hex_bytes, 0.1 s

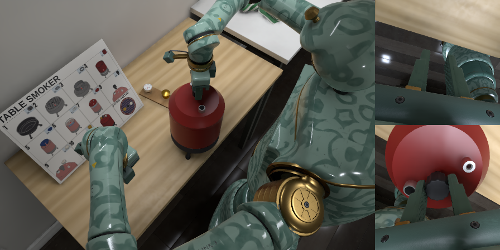R 37 700 541, 0 100 0, -8 0 100, 30. L -166 739 265, 0 100 -1, 58 1 81, 22. Base. Camera 1812, 1 86 51, 100 -1 0

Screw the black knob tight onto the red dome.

8008008007FF7FFA7EFFF800800800800800800CC8800800800
